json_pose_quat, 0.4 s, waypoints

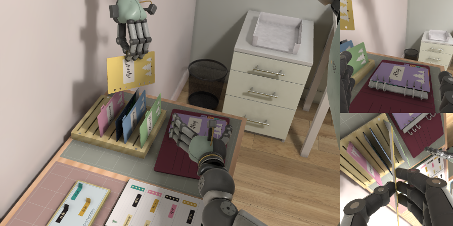R 608 -190 244, -21 37 -91, -83 43 36, 0, tips 0 -8 144, 23 6 146, 0 6 146, -23 5 146. L 387 -97 110, 26 -95 -15, -96 -25 -8, 126, tips 0 76 145, 23 -74 147, 0 -74 147, -23 -74 147. Base. Camera 352 633 747, 13 -76 -63, -98 -21 6
{"right": {"position": [0.608, -0.190, 0.244], "rotation": [0.003, -0.488, 0.845, 0.216], "gripper": 0.000, "thumb": [0.000, -0.008, 0.144], "index": [0.023, 0.006, 0.146], "middle": [0.000, 0.006, 0.146], "ring": [-0.023, 0.005, 0.146]}, "left": {"position": [0.387, -0.097, 0.110], "rotation": [0.373, 0.585, -0.485, 0.532], "gripper": 0.126, "thumb": [0.000, 0.076, 0.145], "index": [0.023, -0.074, 0.147], "middle": [0.000, -0.074, 0.147], "ring": [-0.023, -0.074, 0.147]}, "base": [0.000, 0.000, 0.000]}

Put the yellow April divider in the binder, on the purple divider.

{"right": {"position": [0.508, -0.226, 0.214], "rotation": [-0.002, -0.330, 0.870, 0.367], "thumb": [0.000, 0.004, 0.138], "index": [0.023, 0.000, 0.143], "middle": [0.000, -0.002, 0.143], "ring": [-0.023, -0.002, 0.142]}, "left": {"position": [0.387, -0.098, 0.110]}}
